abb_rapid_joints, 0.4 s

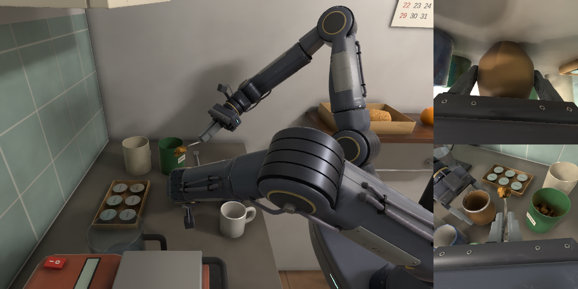R joints 49 13 13 112 59 42 61, 481 -345 162, 70 45 -56, 55 -84 0, 7. L joints -19 66 13 74 30 32 -92, 521 -215 50, 0 -76 -65, 100 0 0, 90. Torso joints 558. Camera 479 435 563, -5 -88 -48, -100 3 3
T_ROB_R: MoveAbsJ [48.5,12.5,12.7,111.5,58.5,41.8,60.6], vmax, fine, tool0;
T_ROB_R: g_MoveTo 7.0;
T_ROB_L: MoveAbsJ [-18.8,66.3,12.6,73.7,30.5,32.2,-92.3], vmax, fine, tool0;
T_ROB_L: g_MoveTo 90.4;
Set_torso [558.1];

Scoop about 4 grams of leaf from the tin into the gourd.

T_ROB_R: MoveAbsJ [46.6,8.4,15.4,122.8,66.0,36.3,52.2], vmax, fine, tool0;
T_ROB_R: g_MoveTo 0.5;
T_ROB_L: MoveAbsJ [-18.9,66.4,12.6,73.6,30.5,32.3,-92.3], vmax, fine, tool0;
T_ROB_L: g_MoveTo 82.6;
